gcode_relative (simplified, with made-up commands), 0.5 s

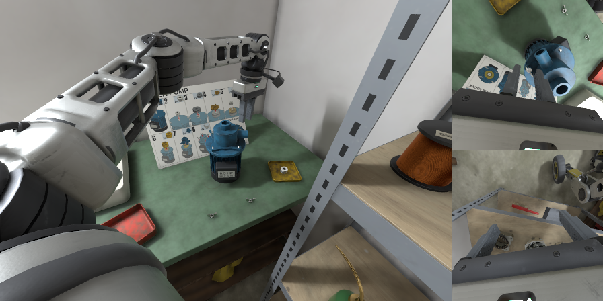R 13 -457 46, 0 0 -100, 0 100 0, 110. L 570 345 227, -10 1 -99, -99 8 10, 27. Base. Head 39 39. Camera 106 54 520, 60 49 -63, 63 -78 0

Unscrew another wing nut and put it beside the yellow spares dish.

T2 G91 G1 X0.5 Y-0.7 Z-32.8 A-0.1 B0.1 C-0.6 S27.1
